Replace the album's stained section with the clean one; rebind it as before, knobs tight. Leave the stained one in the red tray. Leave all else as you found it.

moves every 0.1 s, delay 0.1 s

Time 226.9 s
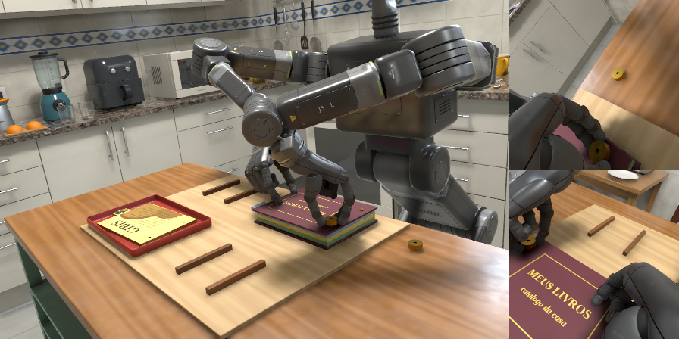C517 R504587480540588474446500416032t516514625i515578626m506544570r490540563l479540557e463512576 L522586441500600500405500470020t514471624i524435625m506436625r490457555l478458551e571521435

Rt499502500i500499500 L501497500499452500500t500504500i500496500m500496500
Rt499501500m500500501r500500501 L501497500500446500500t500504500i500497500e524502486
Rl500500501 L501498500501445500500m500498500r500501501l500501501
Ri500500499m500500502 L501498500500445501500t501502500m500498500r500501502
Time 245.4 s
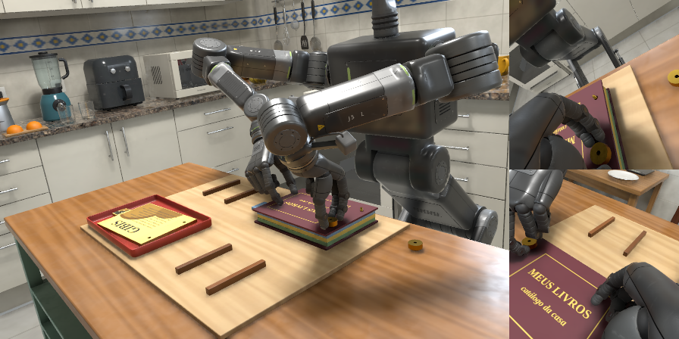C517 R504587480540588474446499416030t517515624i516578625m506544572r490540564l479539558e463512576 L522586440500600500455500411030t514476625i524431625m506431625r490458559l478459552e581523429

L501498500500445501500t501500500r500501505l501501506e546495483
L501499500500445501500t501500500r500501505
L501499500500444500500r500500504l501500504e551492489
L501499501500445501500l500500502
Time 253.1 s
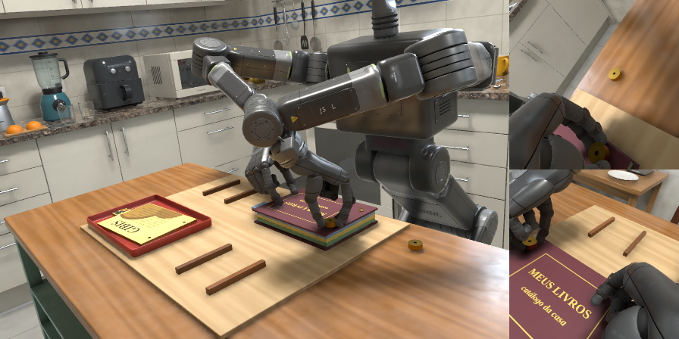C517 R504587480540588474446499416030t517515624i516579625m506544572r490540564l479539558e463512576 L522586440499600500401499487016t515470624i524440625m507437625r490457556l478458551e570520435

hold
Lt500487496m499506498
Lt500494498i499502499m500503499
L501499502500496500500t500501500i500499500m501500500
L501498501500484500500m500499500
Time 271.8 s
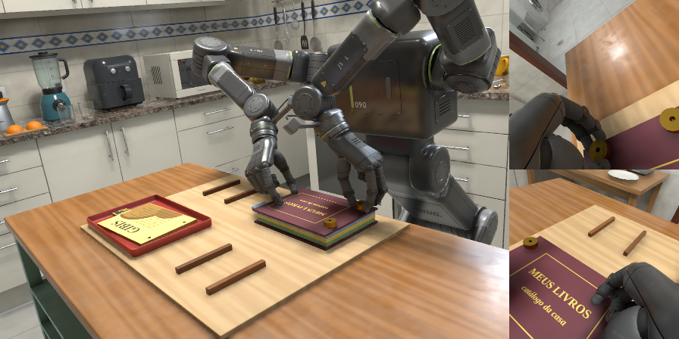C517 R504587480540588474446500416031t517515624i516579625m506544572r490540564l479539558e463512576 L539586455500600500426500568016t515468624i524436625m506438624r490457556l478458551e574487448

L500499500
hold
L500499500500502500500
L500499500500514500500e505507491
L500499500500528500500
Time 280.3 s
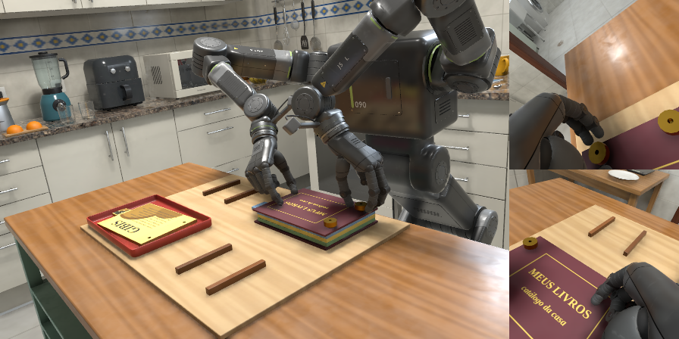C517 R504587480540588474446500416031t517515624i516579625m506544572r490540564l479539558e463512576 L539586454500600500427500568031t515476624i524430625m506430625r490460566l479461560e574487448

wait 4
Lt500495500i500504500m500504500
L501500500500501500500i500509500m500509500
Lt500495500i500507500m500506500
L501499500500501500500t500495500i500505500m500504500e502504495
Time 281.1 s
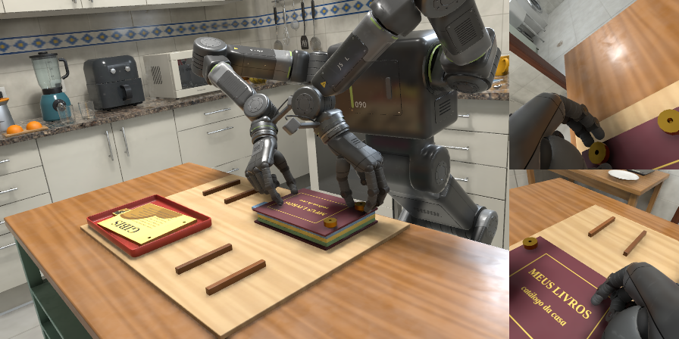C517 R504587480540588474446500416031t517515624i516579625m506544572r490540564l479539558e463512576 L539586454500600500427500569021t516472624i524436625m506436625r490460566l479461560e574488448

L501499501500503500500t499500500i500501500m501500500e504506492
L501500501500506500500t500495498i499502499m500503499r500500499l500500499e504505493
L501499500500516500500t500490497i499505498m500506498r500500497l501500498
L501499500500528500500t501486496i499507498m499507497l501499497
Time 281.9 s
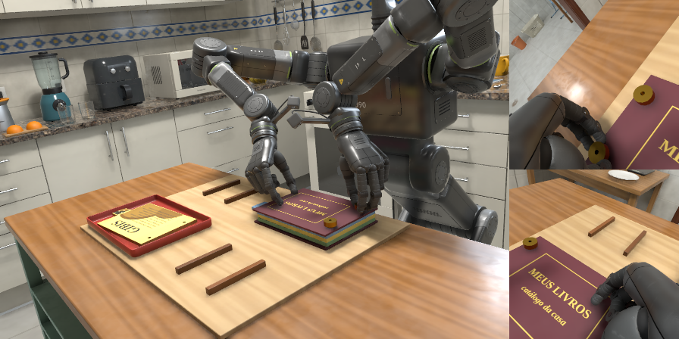C517 R504587480540588474446500416031t517515624i516579626m506544572r490540564l479539558e463512576 L539586454501600501489500599017t516470624i524438625m506438625r490460562l479461556e588497434

L501499500500554501500r500500497l500500498e555515476
L501499501500555500500e565528475
L501500500500556500500r500499497l500499498
L501500499500554501500
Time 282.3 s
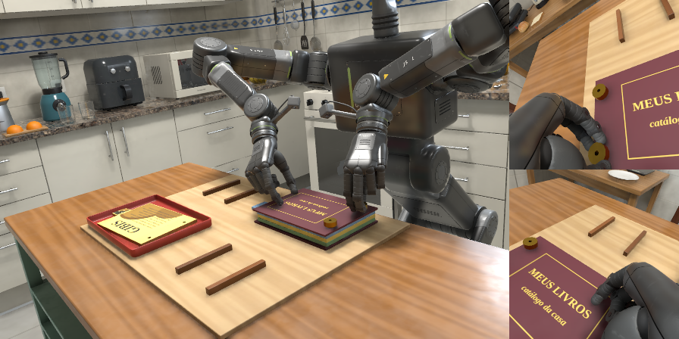C517 R504587480540588474446500416031t517515624i516579625m506544572r490540564l479539558e463512576 L539586455501600500564499577017t516470624i524439625m506438625r490460559l479461553e613506425

L501499500500549501500
L501500500501545500500r499499499l500499499
L500500499501540500500
L500499499501535500500e512491505
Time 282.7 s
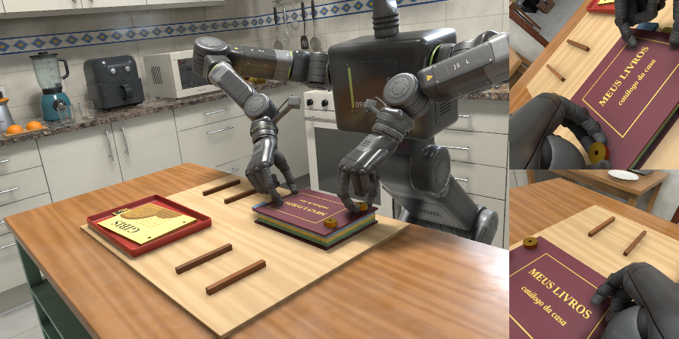C517 R504587480540588474446500416031t517515624i516579625m506544572r490540564l479539558e463512576 L540586455501600500598499517017t516470624i524439625m506438625r490459557l478459552e630510425

L500499499501530500500r500498499l500499499e504494503
L499499499501529500500e505508498
L499500499501529500500e503520495
L499500499501530500500e501527493
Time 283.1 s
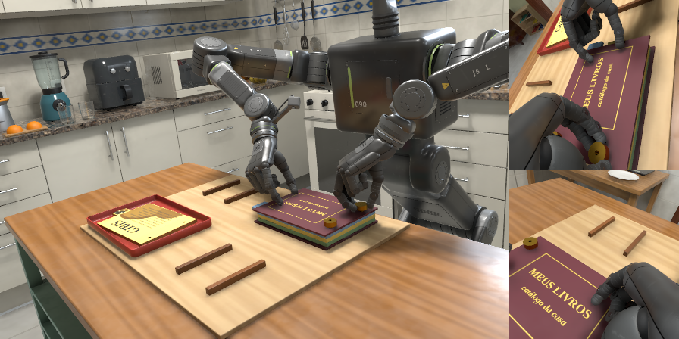C517 R504587480540588474446500416031t517515624i516579625m506544572r490540564l479539558e463512576 L540586454501600499597499477017t516470624i524439625m506438625r490457556l478458551e632509426

L499499500501532500500e496530492
L499499500501535500500
L499499500501543500500e478523493
L499499500501551500500
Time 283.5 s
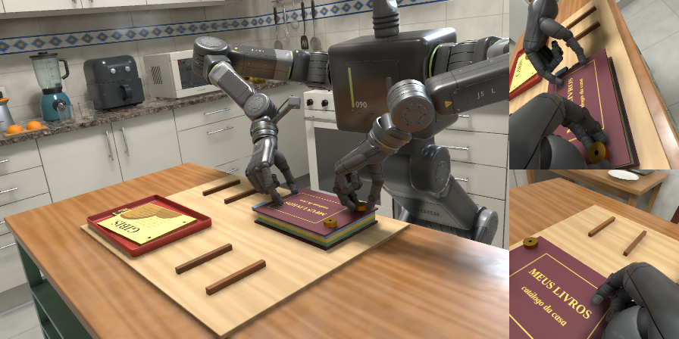C517 R504587480539588474446500416031t517515624i516579625m506544572r490540564l479539558e463512576 L540586454500600499571499430017t516470624i524439625m506438625r490457556l478458551e627522422

L499499500501555500500e455510496
L499499501501555499500
L499499501501555499500e446500503
L499499501501555499500
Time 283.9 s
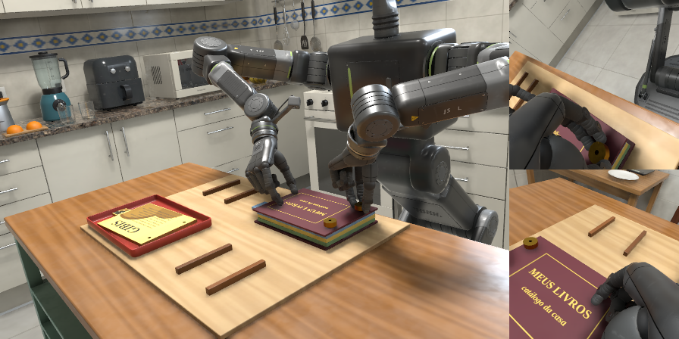C517 R504587480540588474446500416031t517515624i516579625m506544572r490540564l479539558e463512576 L540586454500600499500499400017t516470624i524439625m506438625r490457556l478458551e608525421

L499499502500555499500e450495509
L499499502500556499500e455492511
L499498502500555499500
L499499502500555499500e466490513
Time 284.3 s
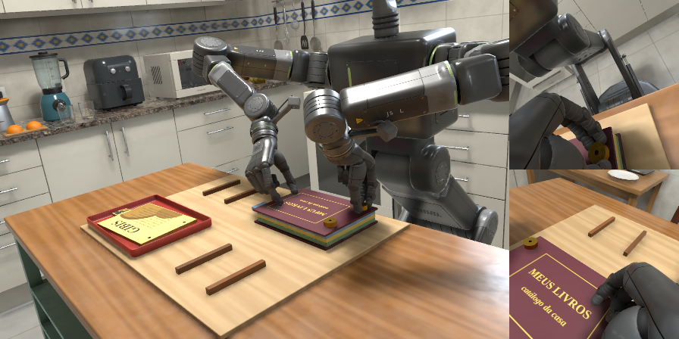C517 R504587480540588474446500416031t517515624i516578625m506544572r490540564l479539558e463512576 L540586454499600500435499424017t516470624i524439625m506438625r490457556l478458551e594524424

L500499502500555499500t499487496e470482514
L500498502500553500500e475475515
L500499502500545499500e483479512
L500499502500534499500
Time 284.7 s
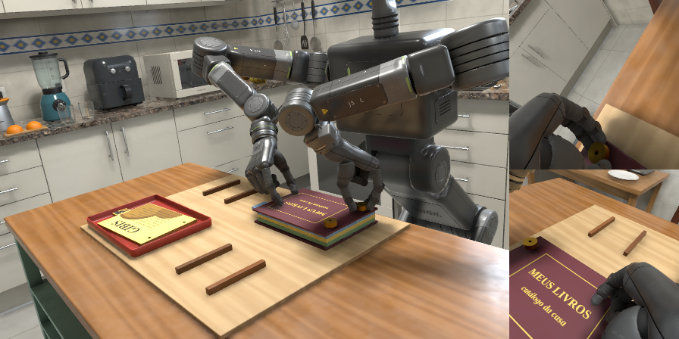C517 R504587480540588474446500416031t517515624i516579625m506544572r490540564l479539558e463512576 L539586454499600500400499502017t516470624i524439625m506438625r490457556l478458551e581515430

L500499502500519499500
hold
hold
L501498502500498500500t499489497i499506499
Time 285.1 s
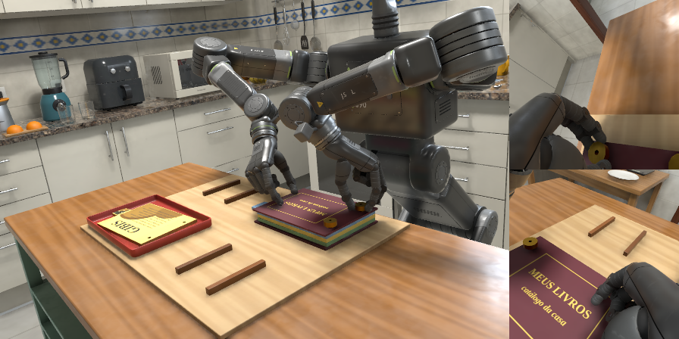C517 R504587480540588474446500416031t517515624i516579625m506544572r490540564l479539558e463512576 L539586454500600500403500526017t516470624i524438625m506438625r490457556l478458551e579515431

L501498502500495500500t499495499i499503499m500503499
L501498501500485500500t500501500i500500499m500499500e500500500
L500498501500472500500i500499500
L500497501500458501500t500501500i500498500m500498500e511503494
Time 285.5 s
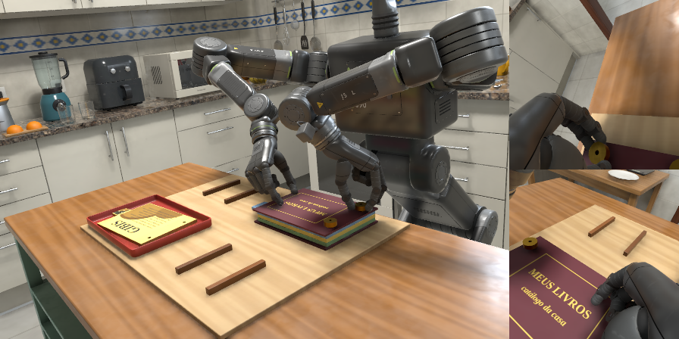C517 R504587480540588474446500416031t517515624i516579625m506544572r490540564l479539558e463512576 L539586454500600500401500511019t515471624i524438625m506436625r490457556l478458551e580515431

L500498501500450501500t500502500i500497500m500498500
L501498500500446500500t500504500i500496500m500496500e522503490
L501499501500445500500t500504500i500494500m500495500r500502504l501502503
L501499500500444500500i500496500l500501503e535503488
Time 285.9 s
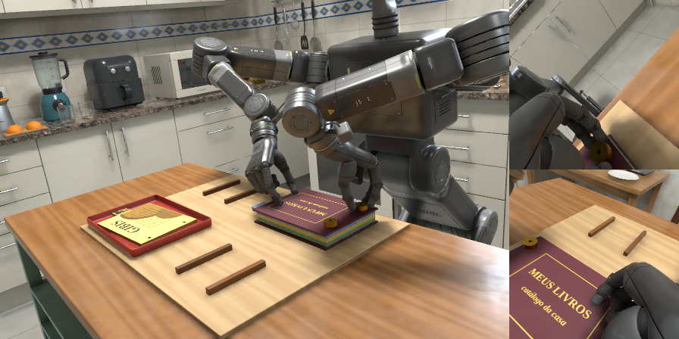C517 R504587480540588474446500416031t517515624i516579625m506544572r490540564l479539558e463512576 L539585454500600499419499441026t515474624i524434625m506433625r490457556l478458551e590516427

L501499500501445500500r500502507l501502506
L501499500500446500500r500500504l500501504e543499491
L501500501500445500500r500500504
Re499503498 L501499501500445501500r500500502l500500502e550497496
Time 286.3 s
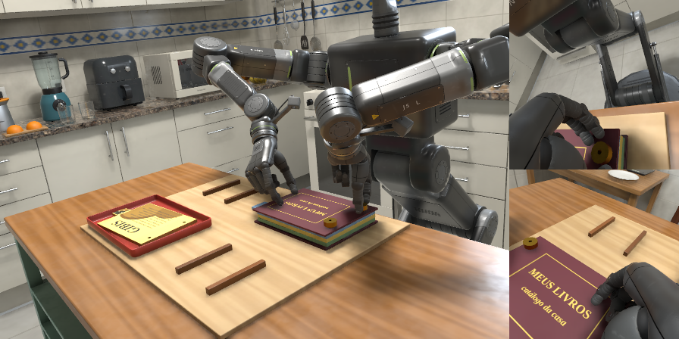C517 R504587480540588474446500416031t517515624i516579625m506544572r490540564l479539558e463512576 L539585454501600499487499401030t515476624i524430625m506430625r490459563l478460557e608517423

L501500501500446501500r500500502
L501499501500447500500r500500502l501500502e545492503
L500498501500449500500
L500499501500458501500r500501501e525484507
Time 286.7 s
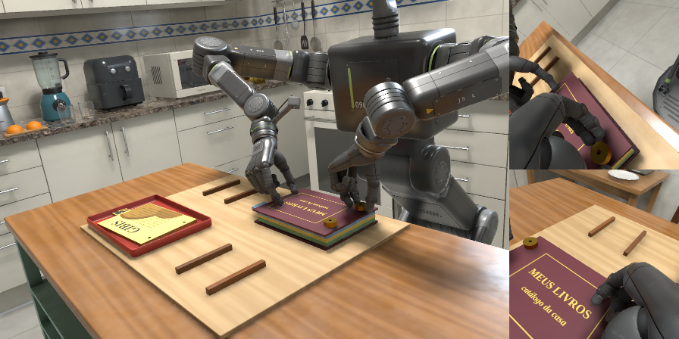C517 R504587480540588474446500416031t517515624i516579625m506544572r490540564l479539558e463512576 L540585454501600500561499421031t515476624i524430625m506430625r490459565l478460559e626514424

L500499501500466501500
L500499501500471500500
L500499501500473500500
L500499501500473500500e501487505
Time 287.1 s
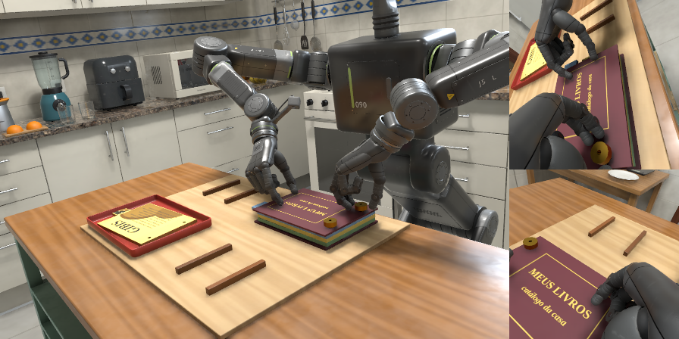C517 R504587480540588474446500416031t517515624i516579625m506544572r490540564l479539558e463512576 L539585454500600500592500460031t515476624i524430625m506430625r490460566l479460559e630505427

L500499502500473499500e505503499
L500499501500473499500e506516495
L500499500500472500500e504521494
L500499499499466500500e495525493
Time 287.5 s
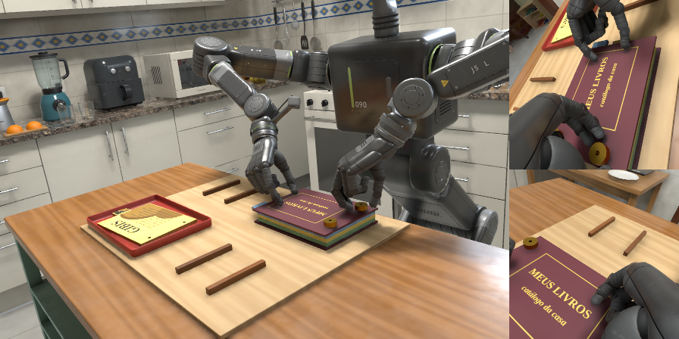C517 R504587480540588474446500416031t517515624i516579625m506544572r490540564l479539558e463512576 L540585455501600500600499492031t515476624i524430625m506430625r490460566l479460559e631507426

L499499500499458500500e484526490
L499499500499451501500
L499499500500447501500
L498499500500445500500
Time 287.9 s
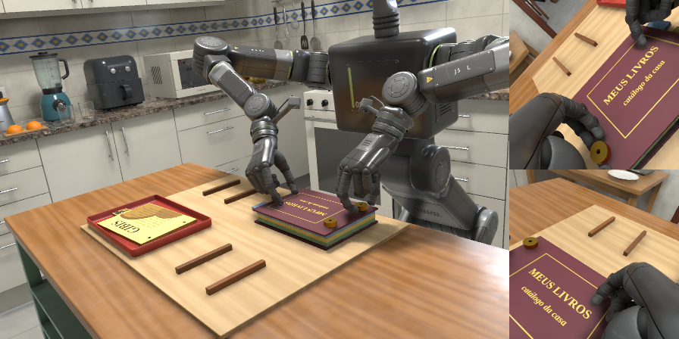C517 R504587480539588474446500416031t517515624i516579625m506544572r490540564l479539558e463512576 L540585454500600501582499557031t515476624i524430625m506430625r490460566l479460559e619516422

L499499501499444499500e430490506
L500499501499445499500e434491512
L500499501499445499500e444491514
Re499502499 L500500501500444499500e450482520
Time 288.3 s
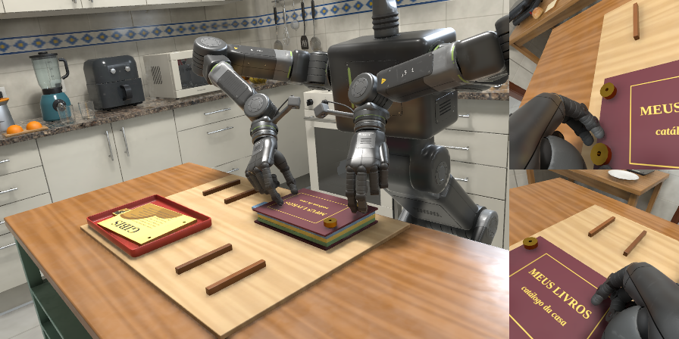C517 R504587480540588474446500416031t517515624i516579625m506544572r490540564l479539558e463512576 L539585454499600501526500597031t515476624i524430625m506430625r490460566l479460559e599514424

L500500501500444499500e457474524
L501500501500452499500e471476520
L501499501500467499500e482480516
L501501502500479499500e483466524
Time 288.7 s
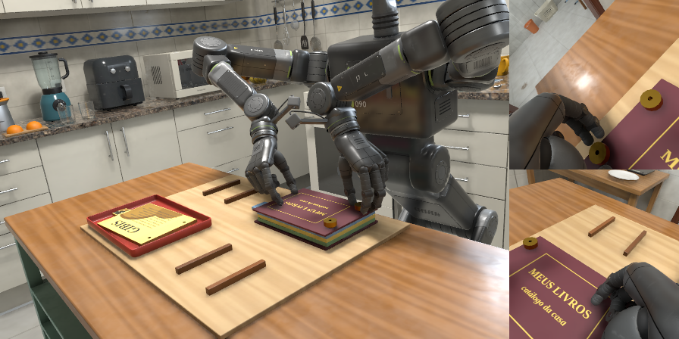C517 R504587480540588474446500416031t517515624i516579625m506544572r490540564l479539558e463512576 L539586454500600500446500584031t515476624i524430625m506430625r490460566l479460559e580504434

L501500501500483500500e480446541
L501498499500485500500e483452541
L500497499500490501500
R501503501 L500499499500497500500e497494507
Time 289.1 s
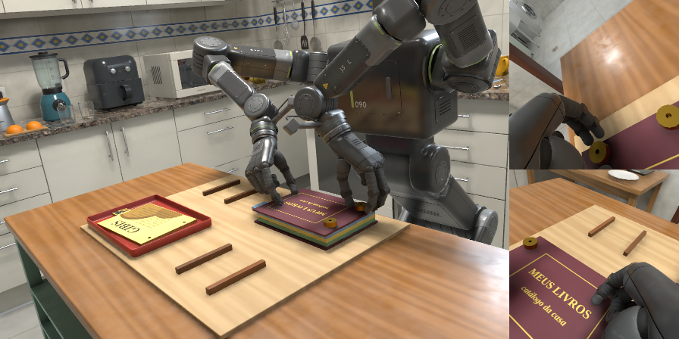C517 R504587480540588474446500416031t517515624i516579626m506544572r490540564l479539558e463512576 L539586454500600500427500569031t515476624i524430625m506430625r490460566l479460559e574488447

L501500499
hold
Lt500497500i500503500m500504500
Lt500495500i500508500m500505500
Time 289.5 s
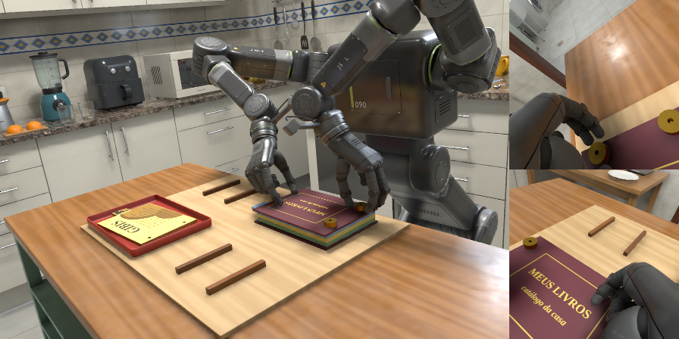C517 R504587480540588474446500416031t517515624i516579625m506544572r490540564l479539558e463512576 L539586454500600500427500568030t515476624i524431625m506430625r490460566l479460559e573487448

L501499500500501500500i500504500m500505500e502503496
Lt499496500i499505500m500505500e502503496
L501499501500502500500t499496500i499504500m500505500
L501499501500503500500t500498500i500501500m500501500e502503496
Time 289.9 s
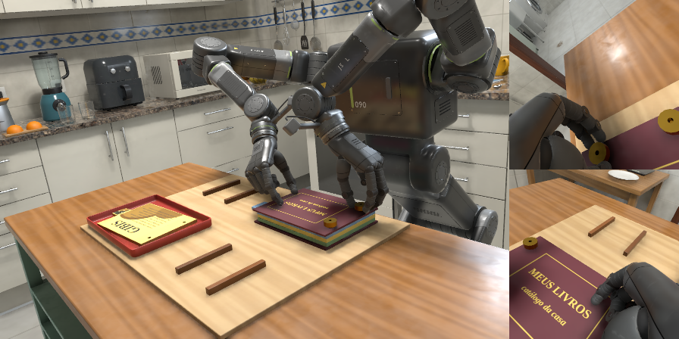C517 R504587480540588474446500416031t517515624i516579625m506544572r490540564l479539558e463512576 L539586454500600500427500569020t515471624i524437625m506436626r490460566l479460559e574488447

L501500501500507500500t501493498i500502499m500503498r500500498l500500499e503505494
L501500500500517500500t501488496i499505498m500506497r500500497l500500497
L501499500500529500500t500487496m500506497r500500497
L501499501500542500500t499489497i499505499m500506498r500500497l501499498e521510479
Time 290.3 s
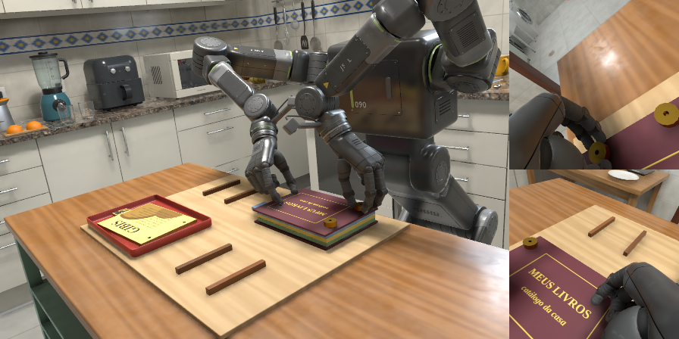C517 R504587480540588474446500416031t517515624i516579625m506544572r490540564l479539558e463512576 L539586454500600500437500577017t516470624i524438625m506437625r490460564l479460558e575489446

L501499501501550500500t499491497m500505498r500500497l501499498e534530462
L501499499501554501500t499491498r500500497l501499498e544532461
L501499499500554501500t499490497i499506498m500506498r500500497l500500498
L501499501500555501500t499487496m500506498r500499497l500500498e555520476
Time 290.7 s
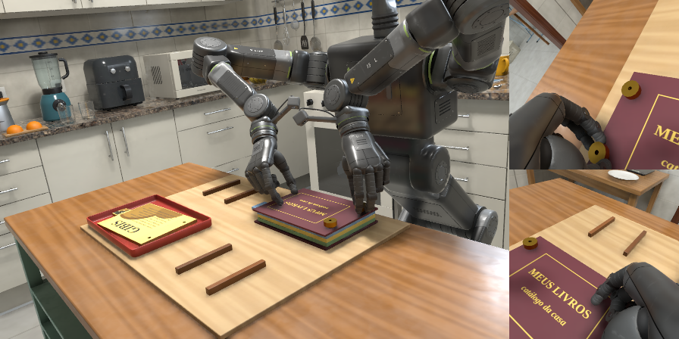C517 R504587480540588474446500416031t517515624i516579625m506544572r490540564l479539558e463512576 L539586454500600501510499599017t516470624i523439625m506438625r490460560l479459555e593498432

L501500501500555500500t499486496l500500498e567530474
L501500500500554501500r500499498l500499498
L501499499500554501500
L501499500500550500500r500499499l500499499
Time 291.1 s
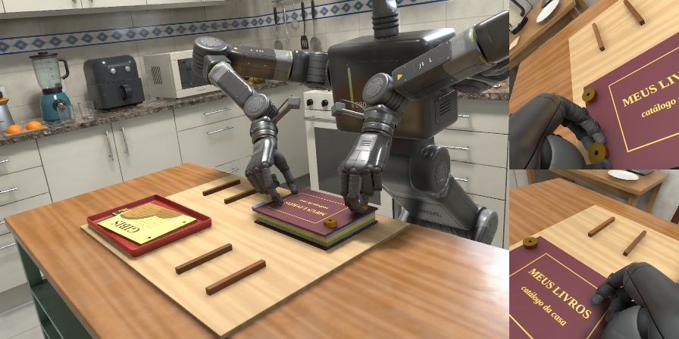C517 R504587480540588474446500416031t517515624i516579625m506544572r490540564l479539558e463512576 L539586454501600500579499562016t516469624i523439625m506438625r490459557l478459552e620508425

L501500500500545500500e538502503
L500500499501539500500
L500499499501533500500t498488496m500507497r499499499l500500499
L500499499501529500500
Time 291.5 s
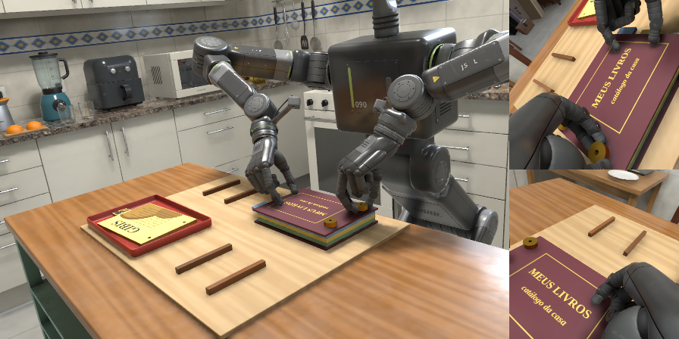C517 R504587480540588474446500416031t517515624i516579625m506544572r490540564l479539558e463512576 L540586454501600499600499509016t516469624i523438625m506437625r490458557l478458551e630508426

L499500499501528501500e504506499
L499500499501529500500e505522494
L499499499501530500500e502532492
Re499506500 L499499500501531500500e495529493
